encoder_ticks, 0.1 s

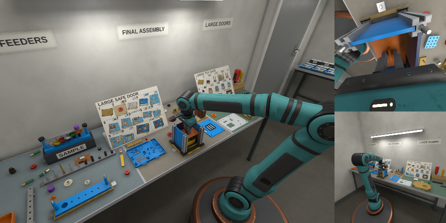R joints -8 -19 125 -8 77 113, 437 22 111, -3 -13 -99, 97 -24 0, 18. Base. Camera 13 672 771, 56 -61 -56, -73 -68 1
1960,1827,3469,1962,2929,3337,18,0,0,2048

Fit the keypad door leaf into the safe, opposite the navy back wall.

1960,1822,3440,1962,2963,3332,18,0,0,2048
